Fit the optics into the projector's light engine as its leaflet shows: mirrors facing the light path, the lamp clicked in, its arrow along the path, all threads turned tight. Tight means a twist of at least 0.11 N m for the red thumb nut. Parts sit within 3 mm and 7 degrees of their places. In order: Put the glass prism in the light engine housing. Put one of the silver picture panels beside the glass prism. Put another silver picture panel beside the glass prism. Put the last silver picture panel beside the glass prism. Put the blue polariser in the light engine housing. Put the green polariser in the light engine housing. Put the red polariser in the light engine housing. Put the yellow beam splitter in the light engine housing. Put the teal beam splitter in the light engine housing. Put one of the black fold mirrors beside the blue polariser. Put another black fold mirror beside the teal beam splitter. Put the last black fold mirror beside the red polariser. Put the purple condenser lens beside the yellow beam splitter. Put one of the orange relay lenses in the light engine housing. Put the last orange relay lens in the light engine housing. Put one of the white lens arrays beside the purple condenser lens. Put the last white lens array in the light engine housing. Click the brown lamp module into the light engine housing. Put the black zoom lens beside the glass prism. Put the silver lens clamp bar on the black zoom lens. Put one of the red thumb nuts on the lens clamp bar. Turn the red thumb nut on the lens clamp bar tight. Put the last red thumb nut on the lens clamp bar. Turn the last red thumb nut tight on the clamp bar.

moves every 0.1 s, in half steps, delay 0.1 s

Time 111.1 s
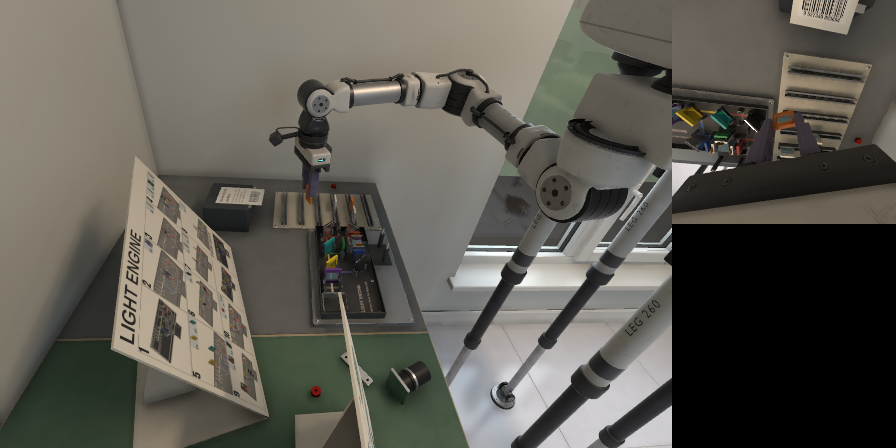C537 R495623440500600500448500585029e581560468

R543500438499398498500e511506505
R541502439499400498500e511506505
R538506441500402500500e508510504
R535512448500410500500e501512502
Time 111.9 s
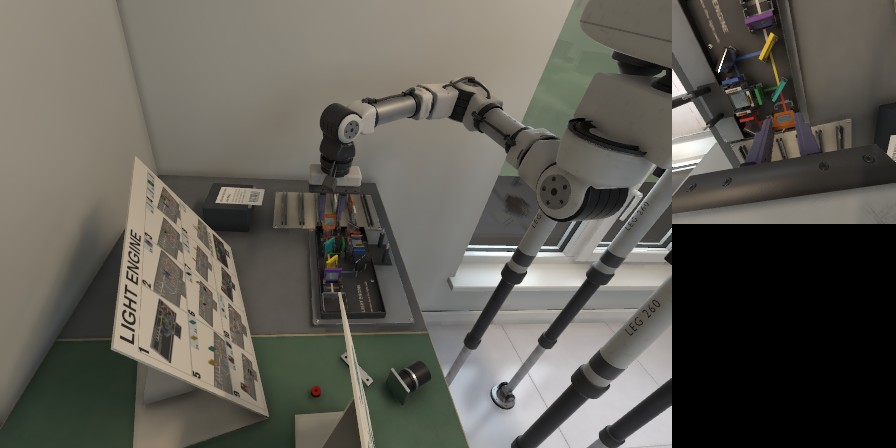C537 R509629420500600499401500490029e584565470

hold
hold
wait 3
R501516502
R499532503
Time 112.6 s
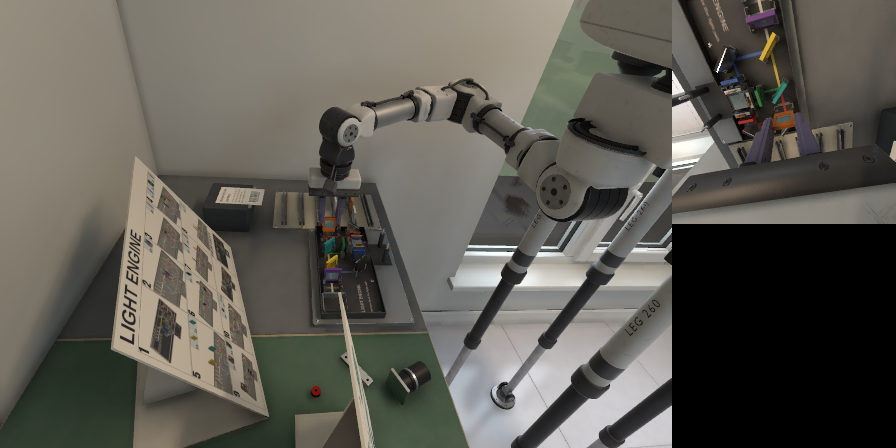C537 R509630420500600499401500489029e583566470

R499538503500502500500
R500534500
R500528500e497510499
R500526500e501508502
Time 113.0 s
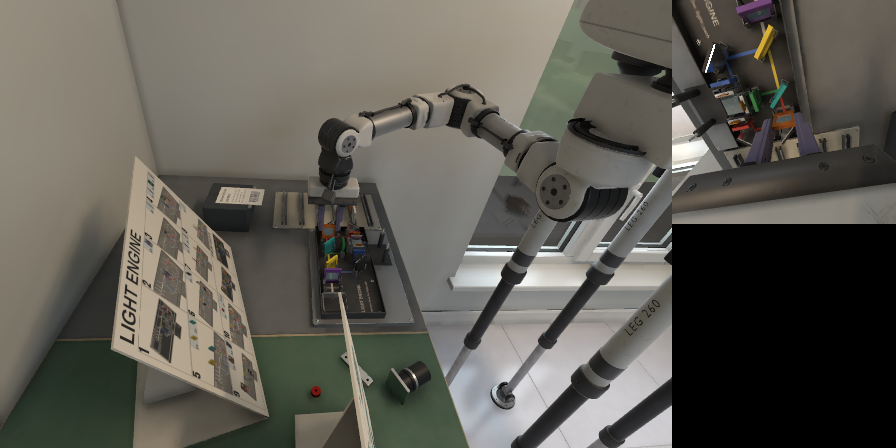C537 R509636421500600499401500490029e583570471

R500522500e500504500
R500520500e500506500
R500512500e500504500
Re501506502
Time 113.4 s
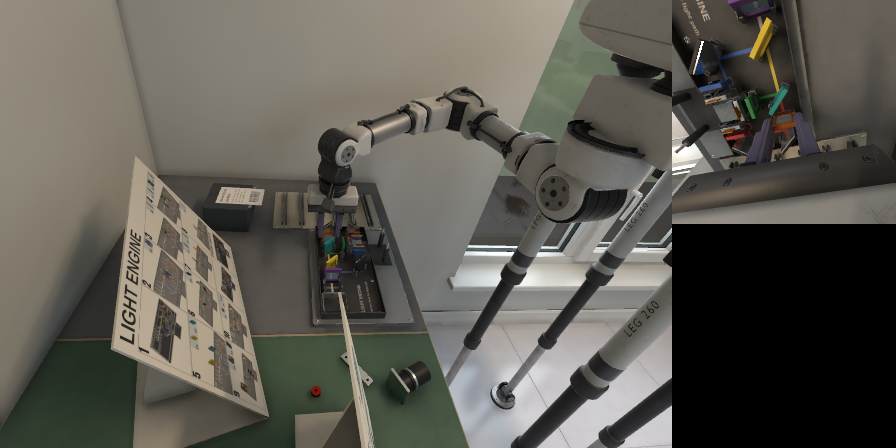C537 R509641421500600500401500490029e583571471

hold
hold
R500504500500500500510
hold
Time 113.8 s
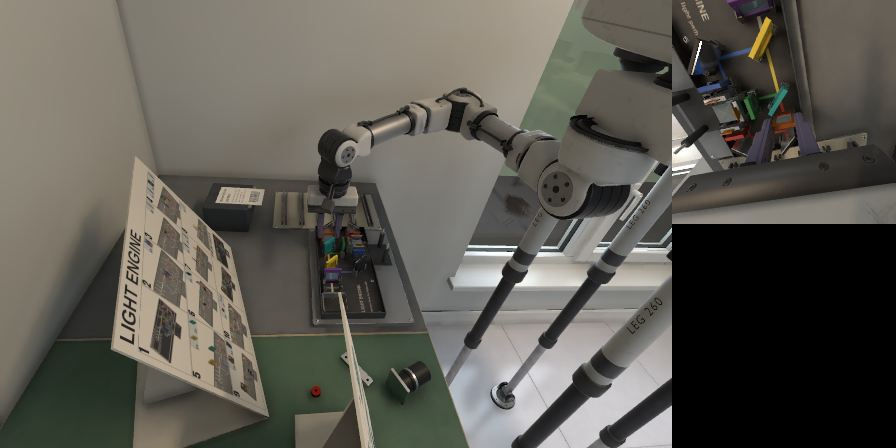C537 R509641421500600499401500490029e583572471

hold
hold
hold
hold
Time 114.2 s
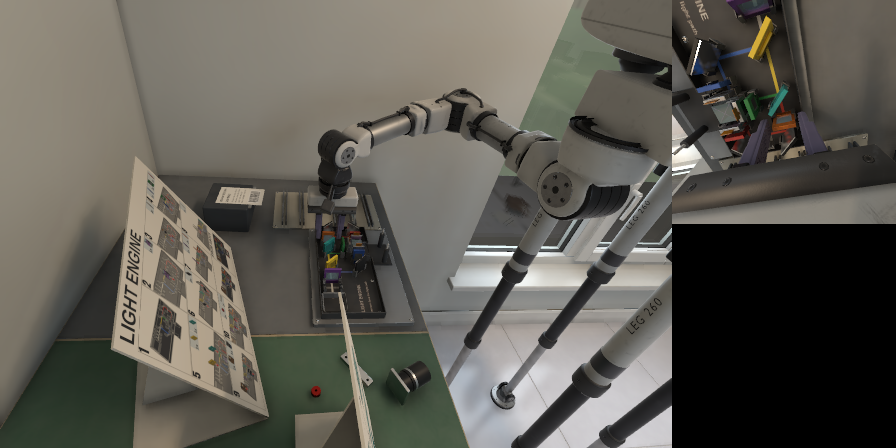C537 R509642421500600499401500490039e583572471

R500496500
R500478500
R501458504500502500500
R508442519500520500500
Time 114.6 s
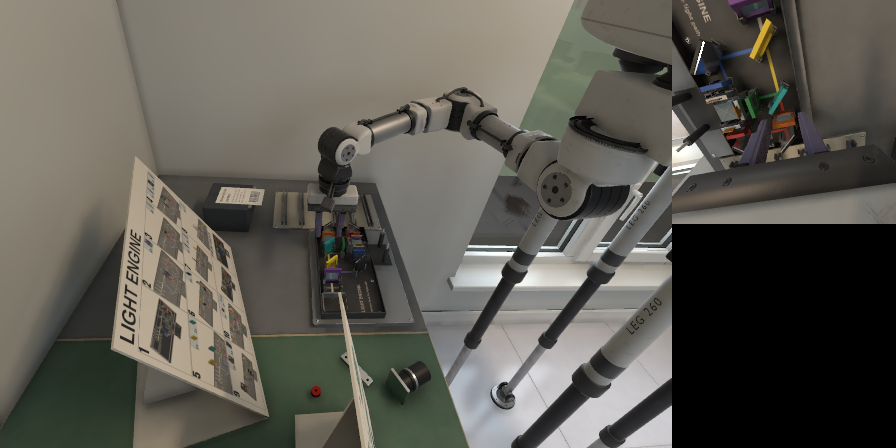C537 R509639421500600499401500490039e583571471

R515438541500542500500
R525458567500566500500e552470513
R530484585500586500500e566480516
R534500595500596500500e573490516
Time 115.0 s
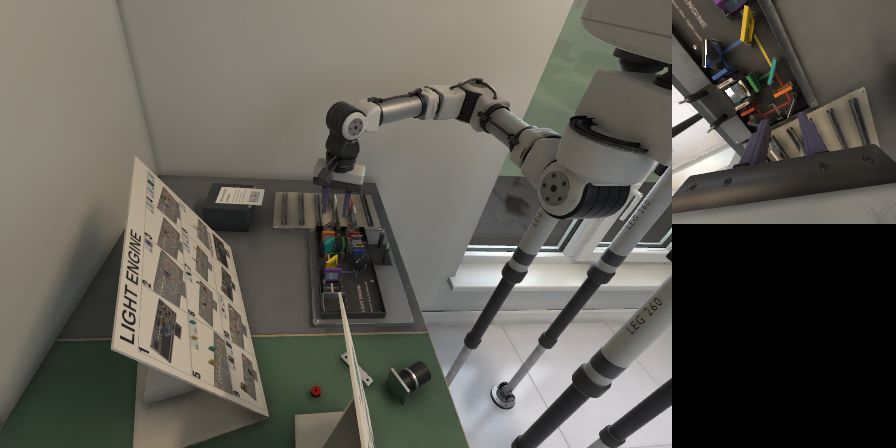C537 R512629431500600500403500524039e590566473

R534502595500598500500e568494512
R534500595500598500500e563492508
R536502594500596500500e559496506
R534510590500592500500e551504504
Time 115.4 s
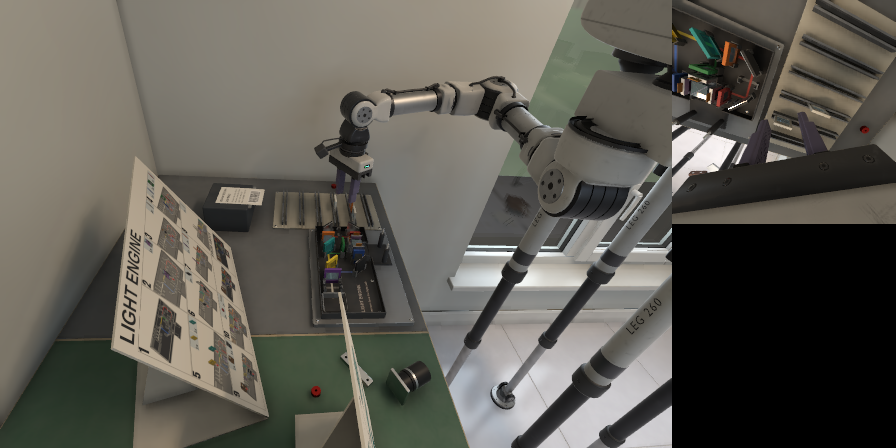C537 R519629450500600499442500581039e604564475

R529522579500582500500e543504503
R519536554502554499500e526514502
R511540527502526499500e508520502
R504530507500510500500e503512501
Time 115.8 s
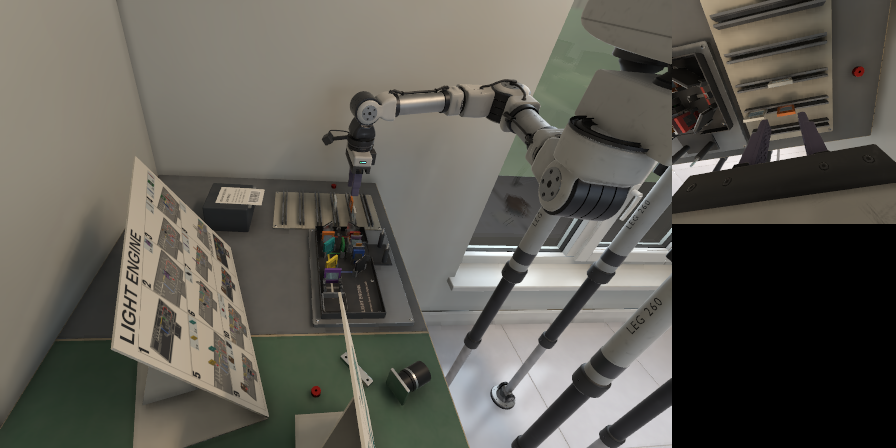C537 R524634464500600500487500599039e613565476

Re500504500
R500502500
R499500498500498500500
hold
